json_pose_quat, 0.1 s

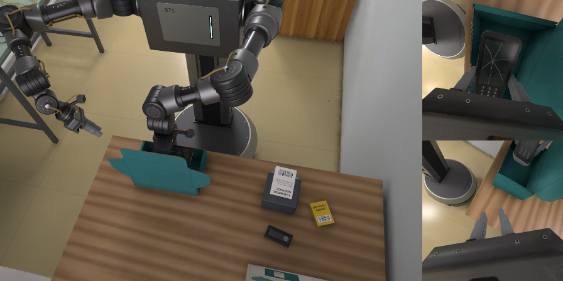R 472 -298 147, -5 60 -80, 77 53 35, 26. L 497 -13 113, 0 1 -100, 100 -5 0, 67. Base. Camera 1086 312 1239, -50 -14 -85, -20 98 -5
{"right": {"position": [0.472, -0.298, 0.147], "rotation": [0.156, -0.399, -0.860, -0.278], "gripper": 0.026}, "left": {"position": [0.497, -0.013, 0.113], "rotation": [0.003, -0.723, -0.691, 0.000], "gripper": 0.067}, "base": [0.000, 0.000, 0.000]}

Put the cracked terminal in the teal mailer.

{"left": {"position": [0.496, -0.038, 0.086], "rotation": [-0.001, -0.708, -0.706, -0.001], "gripper": 0.059}}
